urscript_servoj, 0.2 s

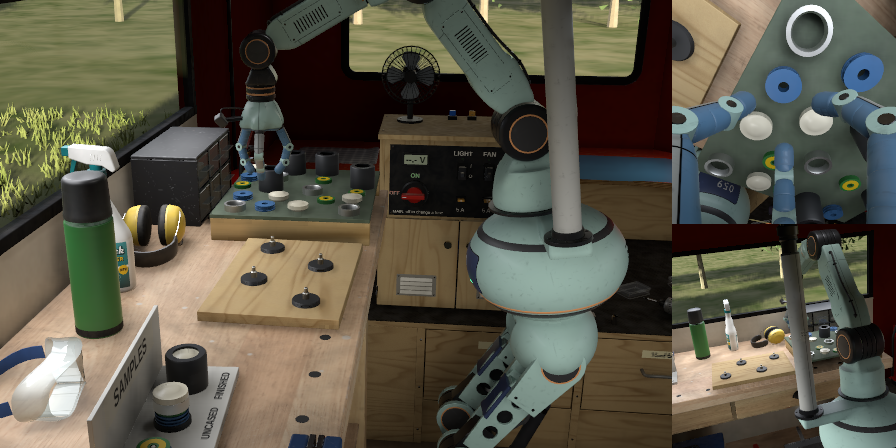R joints -5 23 89 -1 60 93, 513 46 148, -1 0 -100, 6 -100 0, 51, tips 0 -34 147, 29 17 146, -29 17 146. Torso joints 275. Base. Camera 184 1693 609, 10 -94 -33, -99 -11 0
servoj([-0.0911, 0.4045, 1.5586, -0.0187, 1.0479, 1.6153])
rq_move(163)
set_thumb([0.000, -0.034, 0.147])
set_index([0.029, 0.017, 0.146])
set_middle([-0.029, 0.017, 0.146])
set_torso([0.275])
set_base([0.000, 0.000, 0.0000])

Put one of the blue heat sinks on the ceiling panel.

servoj([-0.0923, 0.4464, 1.6009, -0.0197, 0.9613, 1.6184])
rq_move(162)
set_thumb([0.000, -0.034, 0.146])
